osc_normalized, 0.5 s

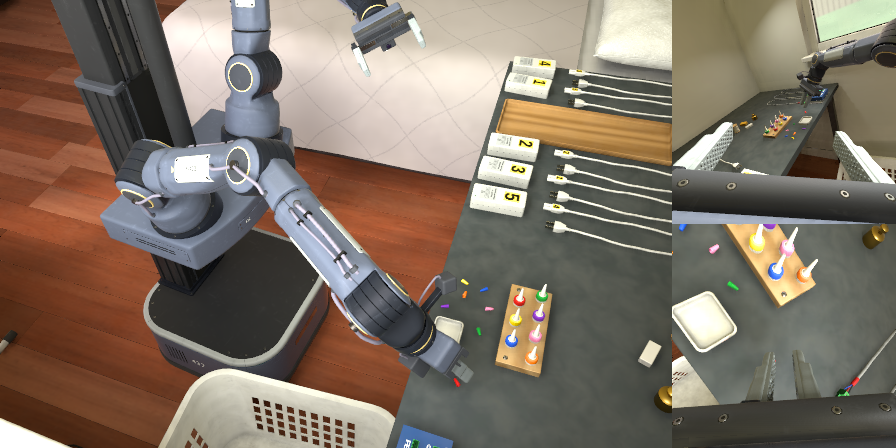R 750 -333 51, 51 25 -82, 82 -42 38, 18. L 442 158 273, 61 -79 -11, -75 -53 -39, 110. Camera 814 -808 864, -34 61 -72, 90 43 -6

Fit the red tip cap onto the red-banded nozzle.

[0.001, -0.006, 0.015, -0.448, -0.015, 0.317, 0.71, 0.000, 0.000, 0.000, 0.000, 0.000, 0.000, -1.00]
